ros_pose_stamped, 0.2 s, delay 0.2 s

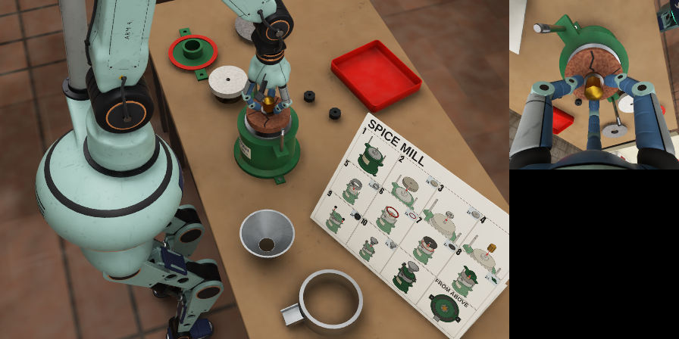R 297 0 188, 0 0 -100, -44 90 0, 36, tips 0 -26 147, 23 13 146, -22 13 146. Base. Camera -63 -894 1275, 20 54 -82, 94 -34 0
pose: {position: {x: 0.2965, y: -0.0001, z: 0.1876}, orientation: {x: -0.227, y: 0.974, z: 0.000, w: 0.001}}
gripper: {position: 0.0357}
thumb: {thumb_x: 0.0000, thumb_y: -0.0262, thumb_z: 0.1467}
index: {index_x: 0.0228, index_y: 0.0129, index_z: 0.1464}
middle: {middle_x: -0.0218, middle_y: 0.0126, middle_z: 0.1462}
base: {forward: 0.0000, left: 0.0000, turn_left: 0.000}

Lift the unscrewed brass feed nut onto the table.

pose: {position: {x: 0.2962, y: -0.0009, z: 0.1875}, orientation: {x: 0.213, y: 0.977, z: -0.001, w: 0.001}}
gripper: {position: 0.0362}
thumb: {thumb_x: 0.0000, thumb_y: -0.0263, thumb_z: 0.1470}
index: {index_x: 0.0235, index_y: 0.0137, index_z: 0.1458}
middle: {middle_x: -0.0216, middle_y: 0.0125, middle_z: 0.1455}
base: {forward: -0.0001, left: 0.0001, turn_left: 0.000}
